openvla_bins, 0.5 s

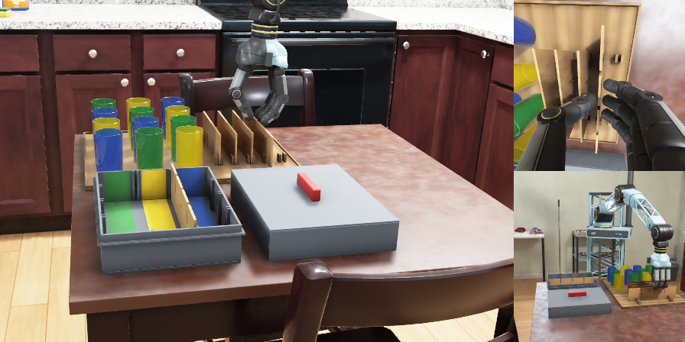R -2 -138 1570, -10 94 32, 97 1 26, 9, tips 0 -18 176, 30 15 178, 0 15 178, -30 15 178. Camera 1247, 3 -94 -33

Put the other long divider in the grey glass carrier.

128 135 131 128 128 128 13 128 129 128 128 127 128 128 127 128 128 127 128
